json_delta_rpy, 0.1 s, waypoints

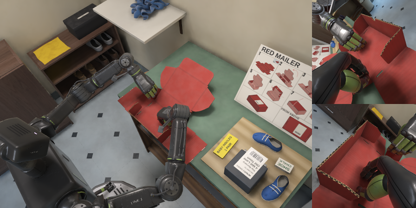R 547 -65 18, 1 0 -100, -3 100 0, 26, tips 15 27 124, 21 67 125, 4 68 125, -12 68 121, -28 71 110. L 596 112 60, 21 -3 -98, 17 99 0, 0, tips 16 -43 121, 21 -58 124, 4 -56 124, -12 -54 122, -28 -57 110. Base. Camera 222 -609 1025, 30 54 -79, 74 -66 -17

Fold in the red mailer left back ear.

{"right": {"position": {"x": -1.1, "y": -0.9, "z": -11.9}, "rotation": {"roll": 0.7, "pitch": 0.8, "yaw": -0.2}, "grip": 0.31, "thumb": {"thumb_x": 1.4, "thumb_y": -3.5, "thumb_z": 0.9}, "index": {"index_x": 0.2, "index_y": 1.1, "index_z": 0.5}, "middle": {"middle_x": 0.0, "middle_y": 0.1, "middle_z": 0.0}, "ring": {"ring_x": 0.0, "ring_y": 0.2, "ring_z": 0.1}, "little": {"little_x": 0.8, "little_y": 1.3, "little_z": 0.0}}, "left": {"position": {"x": -22.0, "y": -9.9, "z": -15.3}, "rotation": {"roll": -0.5, "pitch": -3.4, "yaw": 3.0}, "thumb": {"thumb_x": 0.3, "thumb_y": -10.2, "thumb_z": -4.2}, "index": {"index_x": 0.0, "index_y": 9.0, "index_z": -3.0}, "middle": {"middle_x": 0.0, "middle_y": 1.8, "middle_z": -0.6}, "ring": {"ring_x": 0.0, "ring_y": 0.1, "ring_z": 0.0}, "little": {"little_x": 0.1, "little_y": 0.7, "little_z": 0.0}}, "base": {"forward": 0.0, "left": -0.1, "turn_left": 0.0}}
